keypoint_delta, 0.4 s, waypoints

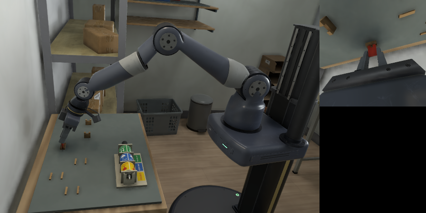R -321 570 850, -40 91 -8, 20 0 -98, 25. Base. Camera 625, 4 43 90, 100 -9 0

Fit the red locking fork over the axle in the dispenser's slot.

R501484499505500475495500524
